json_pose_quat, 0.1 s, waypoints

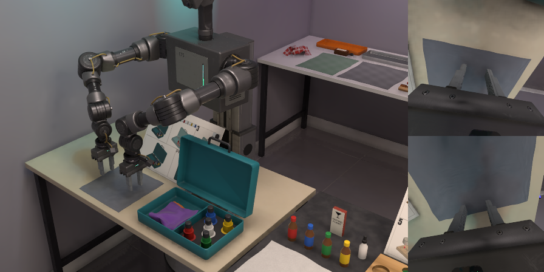R 522 -135 45, 0 0 -100, 99 12 0, 44. L 500 49 45, -1 -1 -100, 99 12 -1, 44. Base. Camera 1457 1598 1230, -58 -67 -47, -75 66 -2
{"right": {"position": [0.522, -0.135, 0.045], "rotation": [0.001, -0.663, -0.749, 0.000], "gripper": 0.044}, "left": {"position": [0.500, 0.049, 0.045], "rotation": [0.000, -0.664, -0.748, 0.004], "gripper": 0.044}, "base": [0.000, 0.000, 0.000]}

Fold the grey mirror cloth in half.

{"right": {"position": [0.523, -0.134, 0.022], "rotation": [-0.004, -0.662, -0.749, -0.005]}, "left": {"position": [0.501, 0.049, 0.022], "rotation": [-0.002, -0.664, -0.748, -0.001]}, "base": [0.000, 0.000, 0.001]}
